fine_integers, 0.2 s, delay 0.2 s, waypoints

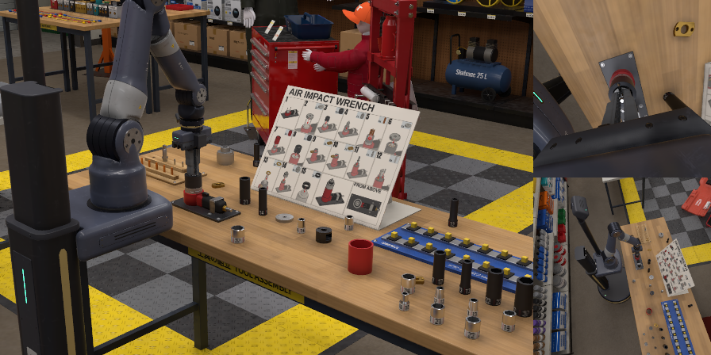R 358 51 110, -1 0 -100, 100 -1 -1, 9. Base. Camera -1069 -1582 833, 69 65 -33, 69 -73 0
35772,5126,11039,-22243,-22111,72,876,0,0,0

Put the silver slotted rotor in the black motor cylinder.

35748,5120,10849,-22314,-22165,45,1976,-9,75,0
